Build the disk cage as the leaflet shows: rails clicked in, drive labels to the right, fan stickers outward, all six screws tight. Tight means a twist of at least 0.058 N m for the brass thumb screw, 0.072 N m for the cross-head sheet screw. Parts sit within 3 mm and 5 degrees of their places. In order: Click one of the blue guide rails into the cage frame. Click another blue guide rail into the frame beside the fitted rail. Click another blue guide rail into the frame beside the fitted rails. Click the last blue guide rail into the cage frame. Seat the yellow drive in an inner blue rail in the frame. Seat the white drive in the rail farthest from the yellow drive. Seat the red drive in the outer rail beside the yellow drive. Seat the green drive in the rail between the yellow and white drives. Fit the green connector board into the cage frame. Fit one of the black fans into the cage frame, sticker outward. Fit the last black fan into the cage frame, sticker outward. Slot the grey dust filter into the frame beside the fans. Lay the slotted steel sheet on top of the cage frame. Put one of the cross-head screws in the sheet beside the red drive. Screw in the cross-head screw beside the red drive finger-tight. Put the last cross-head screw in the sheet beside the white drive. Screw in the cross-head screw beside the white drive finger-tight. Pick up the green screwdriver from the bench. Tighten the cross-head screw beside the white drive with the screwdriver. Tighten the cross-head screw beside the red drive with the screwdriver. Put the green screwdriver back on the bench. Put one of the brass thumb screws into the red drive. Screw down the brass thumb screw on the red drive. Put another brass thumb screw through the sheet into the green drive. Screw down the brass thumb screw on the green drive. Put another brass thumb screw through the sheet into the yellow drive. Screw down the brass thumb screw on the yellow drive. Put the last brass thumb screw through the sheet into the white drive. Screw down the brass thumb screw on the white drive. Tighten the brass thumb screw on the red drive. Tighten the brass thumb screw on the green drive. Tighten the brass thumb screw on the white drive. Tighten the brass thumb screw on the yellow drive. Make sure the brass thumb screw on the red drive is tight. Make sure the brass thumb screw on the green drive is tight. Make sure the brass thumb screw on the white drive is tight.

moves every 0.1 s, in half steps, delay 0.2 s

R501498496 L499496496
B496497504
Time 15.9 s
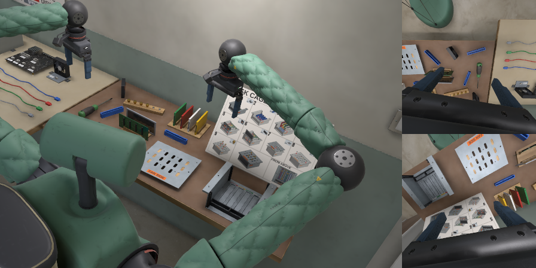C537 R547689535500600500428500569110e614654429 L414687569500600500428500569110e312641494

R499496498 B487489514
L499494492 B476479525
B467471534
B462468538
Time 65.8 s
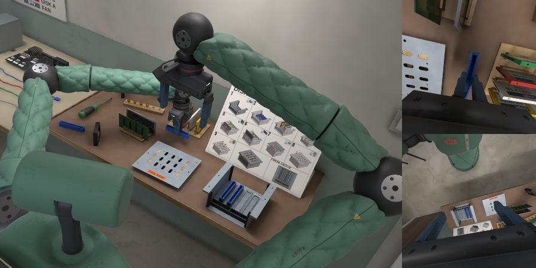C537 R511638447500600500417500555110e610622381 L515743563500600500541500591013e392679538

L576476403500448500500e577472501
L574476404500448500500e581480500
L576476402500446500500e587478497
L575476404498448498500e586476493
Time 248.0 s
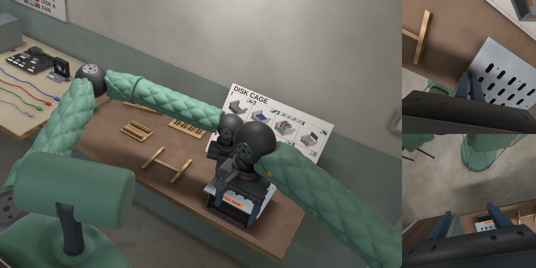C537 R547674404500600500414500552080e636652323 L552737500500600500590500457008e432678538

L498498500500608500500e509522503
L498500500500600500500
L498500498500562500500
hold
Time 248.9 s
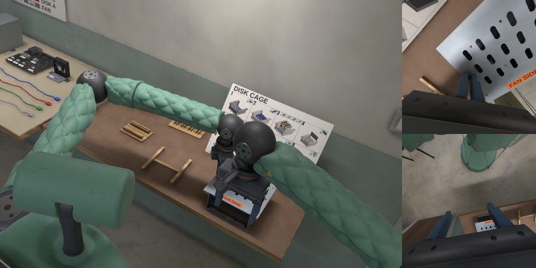C537 R547674404500600500414500552080e636652323 L552737500499600500511500401008e432683539

hold
hold
L498500498500492500500
L498498498500454500500e504496499
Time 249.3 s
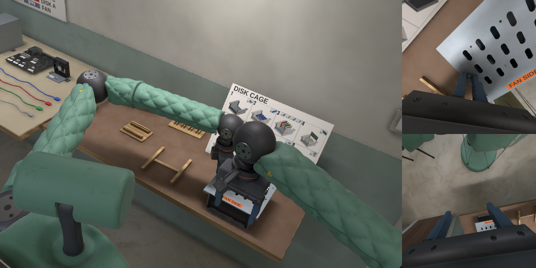C537 R547674404500600500414500552080e636652323 L552737500499600500511500401014e432683539

L498498500500412500500e504486497
L498500500500394500500
L498498498500392500500e504490497
L498498500500390500500e503482495
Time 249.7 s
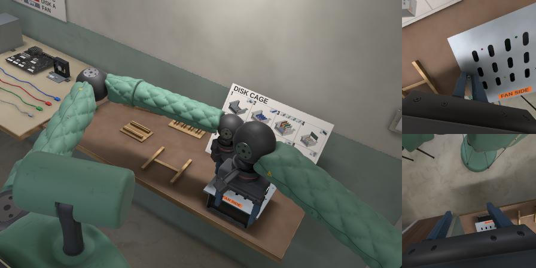C537 R547674404500600500414500552080e636652323 L552737500499600500562500421015e432680539

L498498500500392500500
L496498501500392500500e505484495
L496498501502392500500
L498498498502392500500e507482495
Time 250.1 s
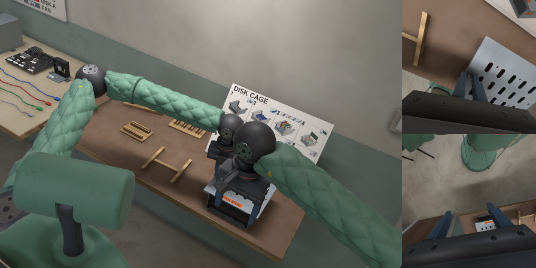C537 R547674404500600500414500552080e636652323 L552737500500600499600500494015e431675537

L498498498500394500500
L498498498500394500500e505482495
L498498500500390500500
L496498501500392500500e505480493
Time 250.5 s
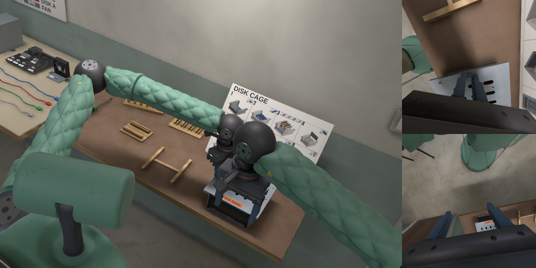C537 R547674404500600500414500552080e636652323 L552737499500600500572500569015e432670536

L496498501500392498500
L498500498500390498500e507478493
L498498498500392500500
L500498498500392500500e511476490
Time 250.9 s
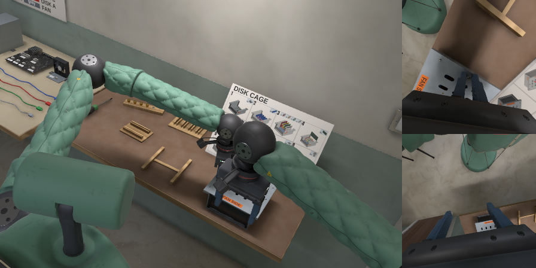C537 R547674404500600500414500552080e636652323 L552737500501600500497500600015e431664534

L498498500500392500500
L498498500500390498500e510474488
L498498500500394498500
L498498500500394500500e512470486
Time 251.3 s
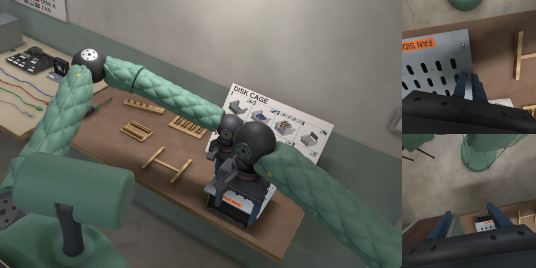C537 R547674404500600500414500552080e636652323 L552737500500600500424500565015e432657532

L496498501500390500500
L498498498500392500500e512470484
L498496498500394500500
L498496500502396500500e516470483
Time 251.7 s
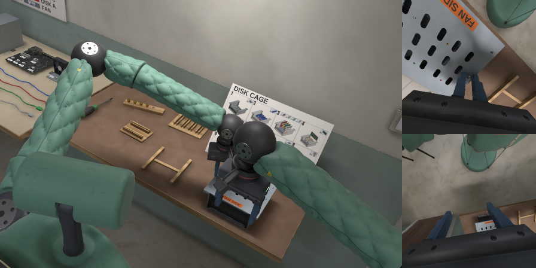C537 R547674404500600500414500552080e636652323 L552737500500600500401500487014e433649528

L496498501500430500500
L496496501500474498500
L496498501
hold
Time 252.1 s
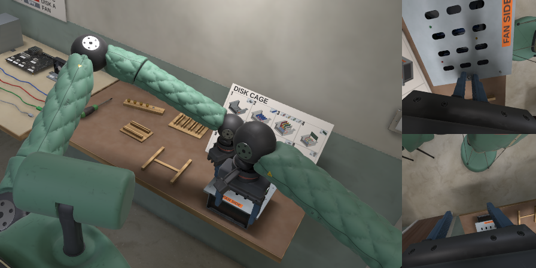C537 R547674404500600500414500552080e636652323 L552737500499600500420499440015e434644526

L498498498500500500500
hold
L498496498500500500485
hold
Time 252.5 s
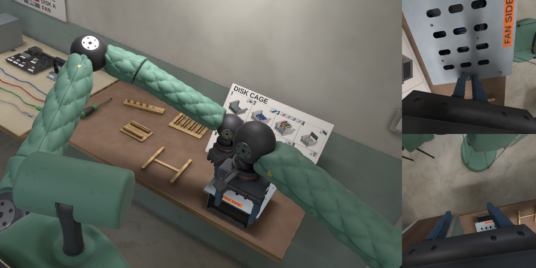C537 R547674404500600500414500552080e636652323 L552737500500600500421500439015e434644526

hold
hold
L498498500500518500500
L498498500500560500500e506526511
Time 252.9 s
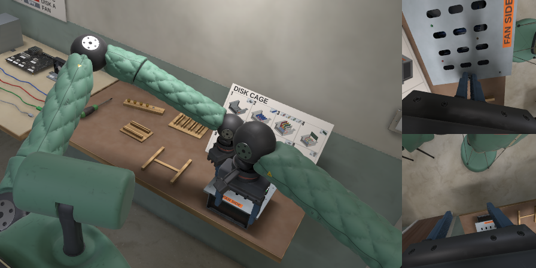C537 R547674404500600500414500552080e636652323 L552737500500600500421500439008e434644526

L498498500500594500500
L498498500500608500500e501546522
L498498500500608498500
L498498500500610498500e503542518
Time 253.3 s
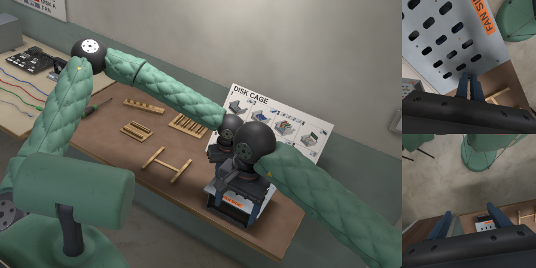C537 R547674404500600500414500552080e636652323 L552737500500600500400500496008e433650529

L498498498500610500500
L498498498500608500500e506542515
L498498498500606500500
L498498498500610500500e508540513
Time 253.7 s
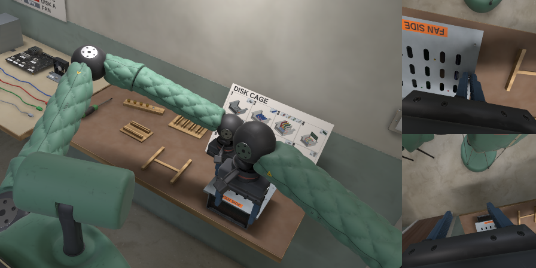C537 R547674404500600500414500552080e636652323 L552737500500600500430500572008e432657532

L498498498500610500500
L498498498500608498500e506538511
L498498498500608498500
L498498498500608500500e509534509
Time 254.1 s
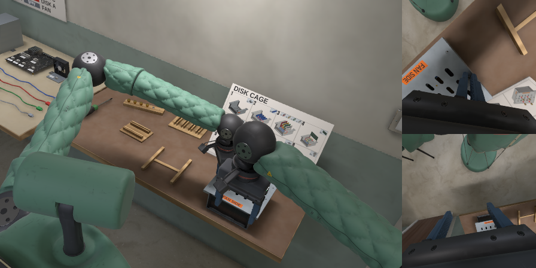C537 R547674404500600500414500552080e636652323 L552737500500600500507500600008e431664535

L498498498500610500500
L498498498500608500500e507536509
L498498498500608500500e509532507
L497498496500608500500
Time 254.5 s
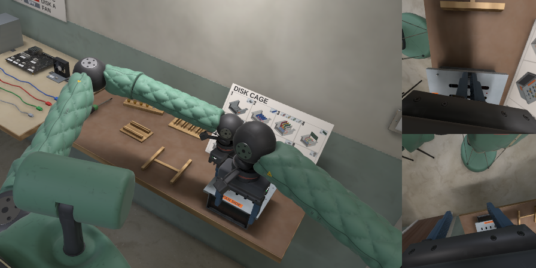C537 R547674404500600500414500552080e636652323 L552737500500600500578500562008e431671537

L497498496500610500500e509532507
L498498498498608500500e509526505
L498498498498610500500
L498498498500610500500e509530505
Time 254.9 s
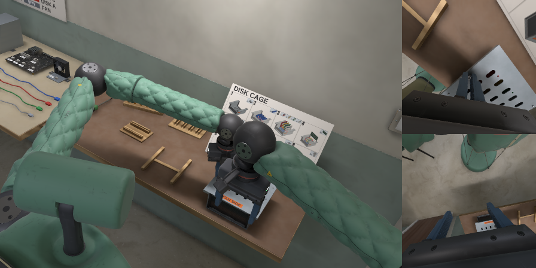C537 R547674404500600500414500552080e636652323 L552737500500600500599500484008e432676538

L498498498500608500500
L498500498500610500500e507528505
L498500498498608500500e507520503
L498500498498598500500
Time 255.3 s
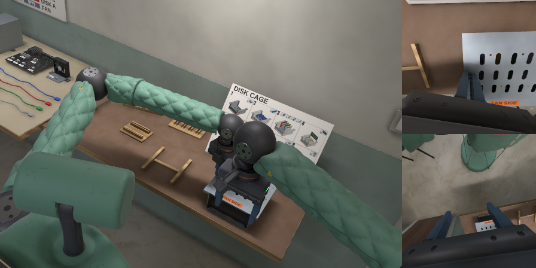C537 R547674404500600500414500552080e636652323 L552737500499600500554501416008e432681539

L496500499500560500500
hold
L496500499500502500500
hold
